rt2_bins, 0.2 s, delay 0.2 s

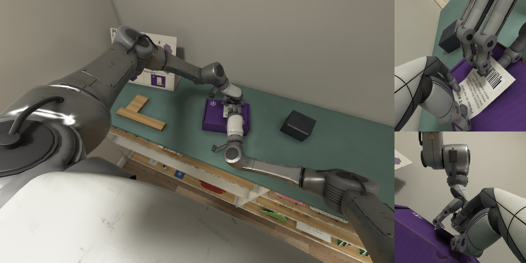R 615 68 111, 80 21 -55, 52 19 83, 23, tips 15 29 134, 25 69 135, 7 69 135, -11 69 131. L 701 83 80, 14 1 -99, -24 97 -3, 16, tips 16 -27 121, 18 -73 122, 7 -47 79, -11 -44 70. Base. Head 24 57. Camera 119 29 700, 49 21 -84, 40 -92 0

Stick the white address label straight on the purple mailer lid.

0 126 127 127 128 128 128 203 128 129 128 128 128 128 128 128 128 128 128 128 128 128 128 128 128 128 208 128 128 128 128 128 128 128 128 128 128 128 128 128 128 128 128 128
